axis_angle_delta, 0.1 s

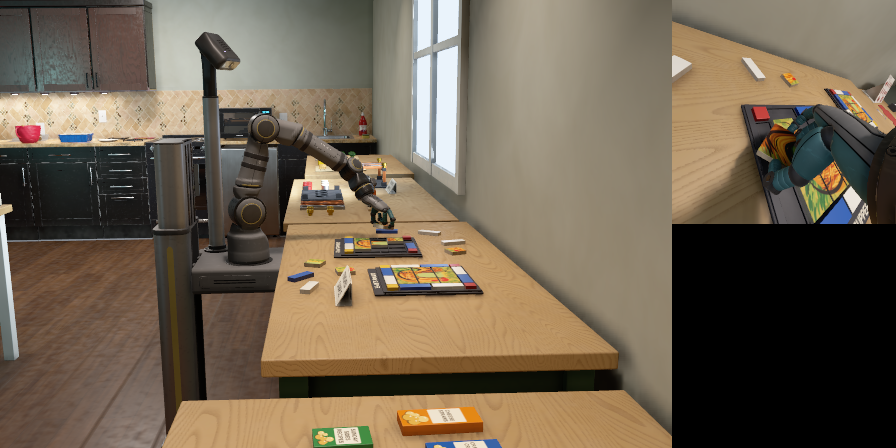R 491 25 47, 15 12 -98, 59 -80 -1, 28, tips 13 12 91, 13 68 91, 5 38 53. Base. Camera 259 -2117 476, 4 98 -19, 100 -4 -1

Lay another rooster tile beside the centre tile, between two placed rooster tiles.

position: -1.1 -2.7 0.1; rotation: -0.08 0.11 -0.99 21.2; gripper: 1.3; thumb: 0.1 0.4 -0.1; index: 0.1 -0.6 -0.1; middle: 0.0 0.0 0.0
